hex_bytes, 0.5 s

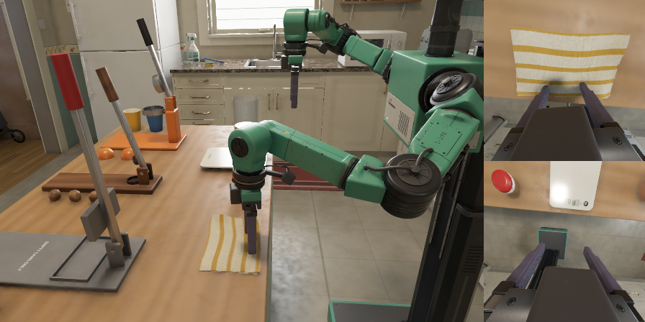R 154 265 1054, 0 100 0, 10 0 99, 80. L 7 470 634, 0 100 0, -8 0 100, 63. Camera 485, -1 41 91, 100 2 0

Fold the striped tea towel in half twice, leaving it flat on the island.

7FB7728518318707C713380180B7CE800800800321
